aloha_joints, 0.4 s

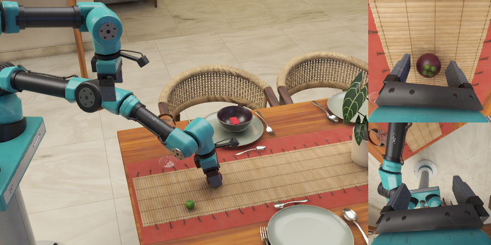R joints -21 19 89 -19 80 26, 569 -204 457, 0 0 -100, 0 -100 0, 94. L joints -24 87 31 -32 58 42, 862 -90 44, 30 3 -96, 9 -100 0, 79. Camera 875 -1411 1163, -7 82 -56, 100 6 -3
[-0.412, 1.523, 0.542, -0.550, 1.007, 0.734, 0.84, -0.372, 0.332, 1.557, -0.331, 1.394, 0.454, 1.00]

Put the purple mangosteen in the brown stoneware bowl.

[-0.406, 1.587, 0.428, -0.538, 1.045, 0.699, 0.78, -0.372, 0.332, 1.557, -0.331, 1.394, 0.454, 1.00]
